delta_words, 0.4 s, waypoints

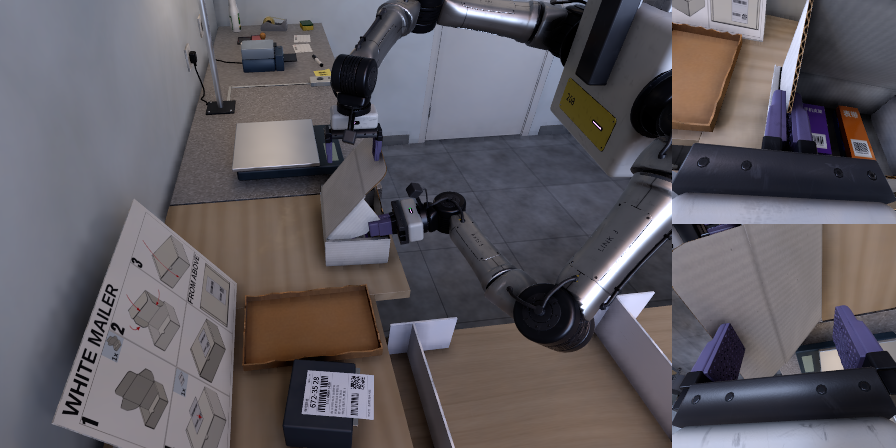R 37 487 814, 0 100 0, -100 0 -8, 92. L 87 632 734, -98 17 -9, -9 -1 100, 2. Camera 741, 0 65 76, 100 0 0

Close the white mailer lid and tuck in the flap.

R right 17 down 41 away 2 tipaway 1 tipright 2 L right 0 tipaway 0 close 2
